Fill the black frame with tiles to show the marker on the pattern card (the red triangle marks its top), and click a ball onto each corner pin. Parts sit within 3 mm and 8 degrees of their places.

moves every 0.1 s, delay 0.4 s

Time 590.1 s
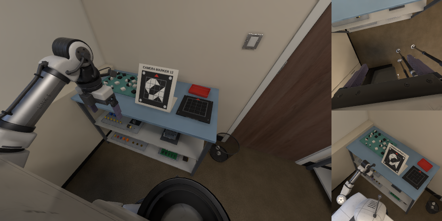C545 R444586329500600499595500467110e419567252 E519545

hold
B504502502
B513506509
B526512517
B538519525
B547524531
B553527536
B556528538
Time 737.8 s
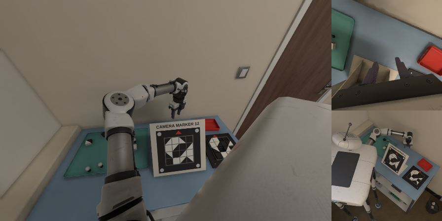C536 R514625397493600506571501570047e461554323 E460537

R436516499501494502500e470504482
R435517498502495501500e471506483
R435518498501496502500e473507482
R435518497501497502500e475509483
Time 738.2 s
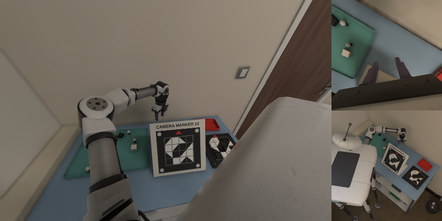C536 R486631397490599506563501578047e447555317 E460537

R435518496501497502500e477509483
R435519495501498501500e478512484
R436518496501499501500e480514485
R435517496501500502500e482515486
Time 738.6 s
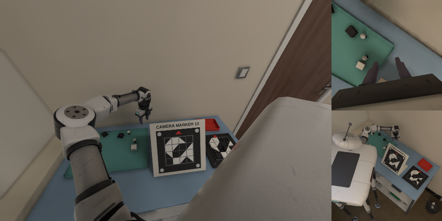C536 R462637397488599507559501581047e438557311 E460537

R435517496e485515487
R435516496501502502500e487516489
R434514496501503502500e489518491
R436513496501503501500e492519494
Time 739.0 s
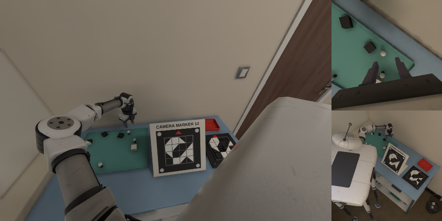C536 R435645395486599508557501582047e428562305 E460537

R439513497501504501500
R450511498501504501500
R465509499501503501500
R481505500501502501500
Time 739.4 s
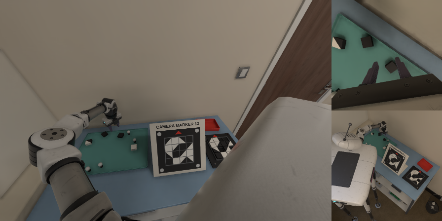C536 R404652393485598510560501580047e422572300 E460537

R493502500
hold
hold
R500507501
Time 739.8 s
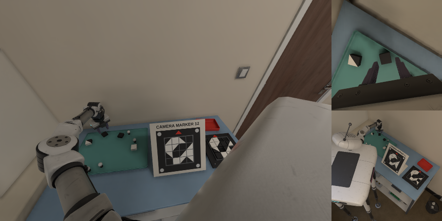C536 R388656393485598512563500577047e422579301 E460537

R499514501
R500518501
R500516500
R501511500
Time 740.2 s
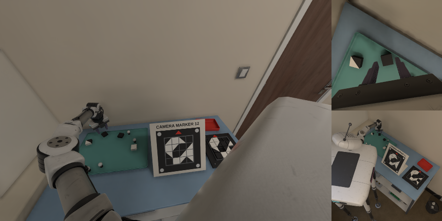C536 R388656393485598512564500577047e421579300 E460537

R500507500
R500504500
R500502500
hold
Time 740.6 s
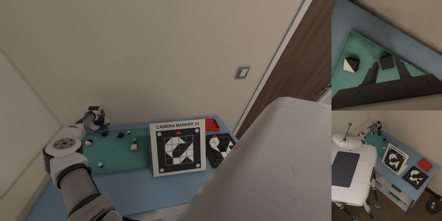C536 R388663393485598512564500577047e422583301 E460537

R500500500500500500460
R500500500500500500460
R500500500500500500460
R500500500500500500463
hold
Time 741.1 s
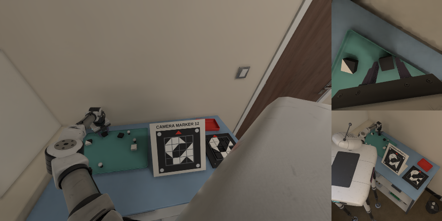C536 R388665393485598512564500577047e422584302 E460537

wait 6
R500489500
R503478501500499500500e499484498
R519469504500498500500e500473500
R538468507499496500500e503470500
